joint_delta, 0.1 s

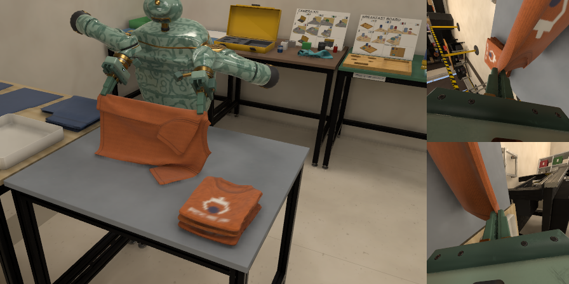R joints 135 4 -105 93 -139 90 -23, 626 41 216, 76 0 -65, 65 1 76, 3. L joints 100 68 -65 111 80 -102 -12, 629 422 222, 72 31 -62, -65 -1 -76, 4. Torso joints 180. Base. Camera 1633 915 686, -81 -36 -45, -42 91 3

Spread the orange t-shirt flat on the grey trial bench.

R492507501541503513526499 L485530494541521489519497 B500500500
